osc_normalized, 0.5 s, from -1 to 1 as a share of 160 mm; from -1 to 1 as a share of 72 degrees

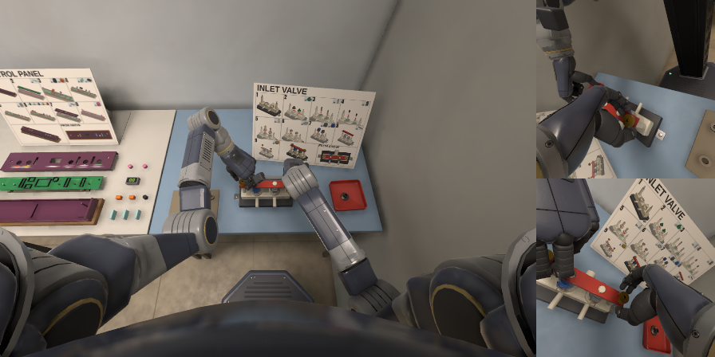R 452 -68 129, -1 0 -100, 100 -6 -1, 32, tips 14 23 124, 25 69 125, 6 70 125, -10 42 58, -22 41 53. L 450 85 130, 0 -1 -100, 55 84 -1, 32, tips 16 -22 124, 24 -70 125, 6 -68 125, -10 -41 59, -22 -41 53. Base. Head 0 62. Camera 97 0 817, 47 0 -88, 0 -100 0

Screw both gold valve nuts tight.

[0.005, 0.002, 0.002, 0.002, -0.005, 0.629, 0.34, 0.000, 0.000, 0.000, -0.001, -0.008, 0.005, 0.006, -0.007, 0.000, 0.001, -0.009, 0.036, 0.002, -0.010, 0.010, 0.002, -0.001, -0.001, 0.007, 0.002, 0.626, 0.35, -0.003, -0.015, 0.000, 0.000, 0.000, 0.000, 0.000, -0.007, 0.006, 0.001, 0.005, 0.027, 0.001, 0.006, 0.030, 0.000, 0.000, 0.000, 0.000, 0.000]
